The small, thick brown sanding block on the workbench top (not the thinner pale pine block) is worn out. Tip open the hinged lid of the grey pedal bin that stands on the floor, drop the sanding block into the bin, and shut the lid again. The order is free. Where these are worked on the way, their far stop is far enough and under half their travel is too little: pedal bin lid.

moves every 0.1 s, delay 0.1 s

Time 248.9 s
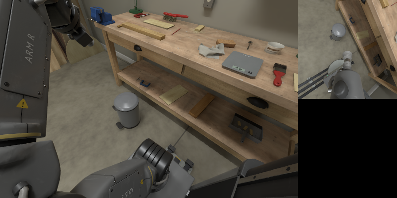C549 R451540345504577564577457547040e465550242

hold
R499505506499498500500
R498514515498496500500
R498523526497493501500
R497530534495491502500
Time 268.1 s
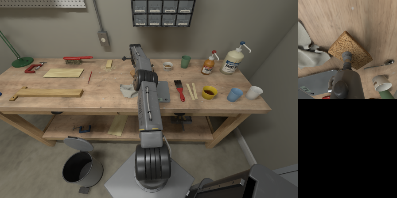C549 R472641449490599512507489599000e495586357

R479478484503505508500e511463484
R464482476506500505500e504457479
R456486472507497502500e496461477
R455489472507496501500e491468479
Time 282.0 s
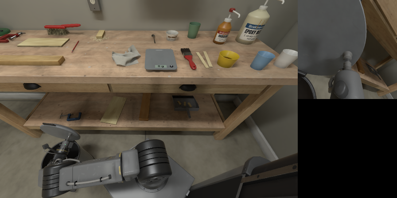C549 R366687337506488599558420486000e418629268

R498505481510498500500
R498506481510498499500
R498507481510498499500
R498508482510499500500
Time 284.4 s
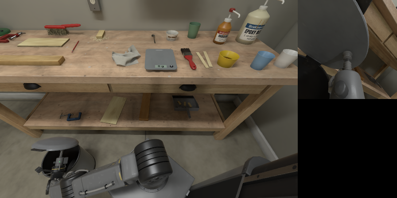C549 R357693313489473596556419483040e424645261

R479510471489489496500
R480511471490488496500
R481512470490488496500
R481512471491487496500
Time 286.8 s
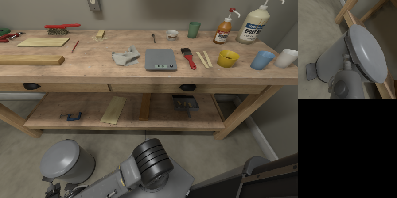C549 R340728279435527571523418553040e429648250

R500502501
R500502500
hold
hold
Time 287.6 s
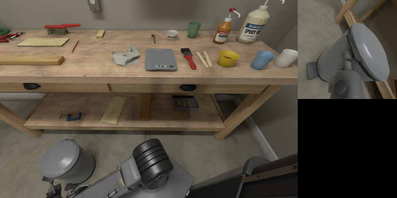C549 R343730275435527571523418552040e430650249

R519494466503502501500
R521491464502502501500
R521491465502502501500
R517493471502502501500
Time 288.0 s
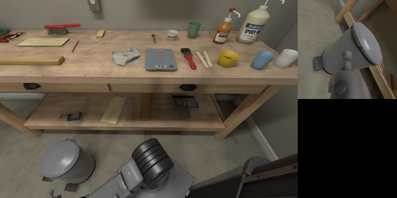C549 R351727261436524573525417549040e434645239

R512495480502502500500
R506497490
hold
hold
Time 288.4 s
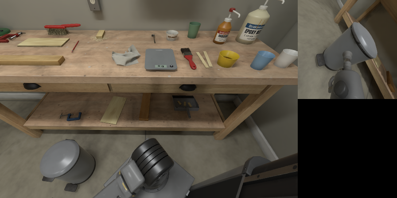C549 R354725255437523575526416547040e435645236

hold
hold
hold
hold
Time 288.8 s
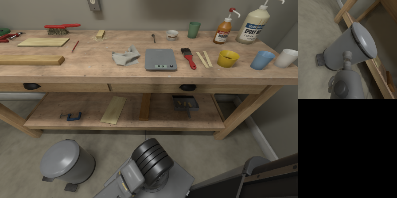C549 R354725256438523575526416547040e435645236

hold
hold
hold
hold
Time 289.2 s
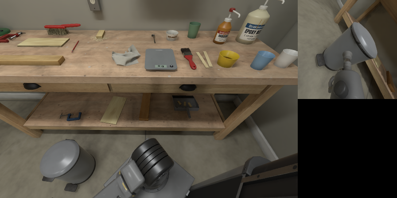C549 R354725256437523575526416547040e435645236

done
